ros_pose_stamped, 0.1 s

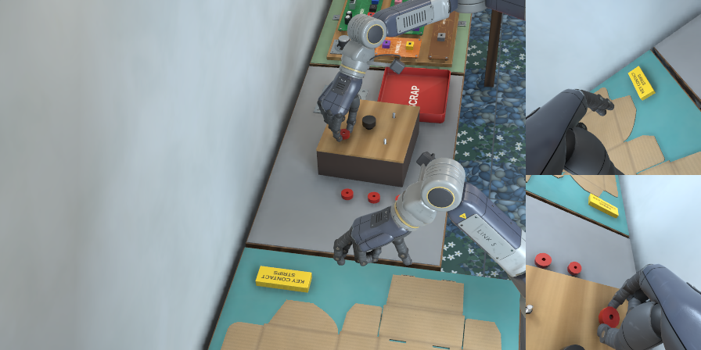R 600 -74 97, 1 -1 -100, 52 86 0, 10, tips 16 28 124, 15 64 125, 6 44 64, -10 41 57, -21 40 52. L 500 358 164, 0 0 -100, -100 0 0, 96, tips 15 12 123, 23 -106 124, 6 -106 125, -10 -40 66, -21 -39 60. Base. Camera 424 1342 1288, 19 -71 -67, -98 -17 -10
right_pose: {position: {x: 0.6000, y: -0.0741, z: 0.0974}, orientation: {x: 0.269, y: 0.963, z: -0.003, w: 0.004}}
right_gripper: {position: 0.0104}
right_thumb: {thumb_x: 0.0164, thumb_y: 0.0284, thumb_z: 0.1241}
right_index: {index_x: 0.0151, index_y: 0.0640, index_z: 0.1250}
right_middle: {middle_x: 0.0065, middle_y: 0.0436, middle_z: 0.0639}
right_ring: {ring_x: -0.0096, ring_y: 0.0406, ring_z: 0.0573}
right_little: {little_x: -0.0213, little_y: 0.0400, little_z: 0.0521}
left_pose: {position: {x: 0.5005, y: 0.3577, z: 0.1637}, orientation: {x: 0.707, y: -0.707, z: 0.000, w: 0.001}}
left_gripper: {position: 0.0960}
left_thumb: {thumb_x: 0.0151, thumb_y: 0.0123, thumb_z: 0.1230}
left_index: {index_x: 0.0232, index_y: -0.1055, index_z: 0.1243}
left_middle: {middle_x: 0.0059, middle_y: -0.1062, middle_z: 0.1253}
left_ring: {ring_x: -0.0103, ring_y: -0.0399, ring_z: 0.0663}
left_little: {little_x: -0.0213, little_y: -0.0389, little_z: 0.0600}
base: {forward: 0.0000, left: 0.0000, turn_left: 0.000}

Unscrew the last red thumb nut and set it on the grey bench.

right_pose: {position: {x: 0.6017, y: -0.0744, z: 0.0979}, orientation: {x: 0.089, y: 0.996, z: -0.004, w: 0.000}}
right_gripper: {position: 0.0000}
right_thumb: {thumb_x: 0.0151, thumb_y: 0.0425, thumb_z: 0.1200}
right_index: {index_x: 0.0171, index_y: 0.0507, index_z: 0.1211}
right_middle: {middle_x: 0.0065, middle_y: 0.0446, middle_z: 0.0627}
right_ring: {ring_x: -0.0106, ring_y: 0.0416, ring_z: 0.0563}
right_little: {little_x: -0.0212, little_y: 0.0407, little_z: 0.0512}
left_pose: {position: {x: 0.5006, y: 0.3581, z: 0.1631}, orientation: {x: 0.707, y: -0.707, z: 0.000, w: 0.001}}
left_thumb: {thumb_x: 0.0151, thumb_y: 0.0120, thumb_z: 0.1231}
left_index: {index_x: 0.0233, index_y: -0.1056, index_z: 0.1243}
left_middle: {middle_x: 0.0060, middle_y: -0.1062, middle_z: 0.1253}
left_ring: {ring_x: -0.0104, ring_y: -0.0399, ring_z: 0.0667}
left_little: {little_x: -0.0217, little_y: -0.0387, little_z: 0.0602}
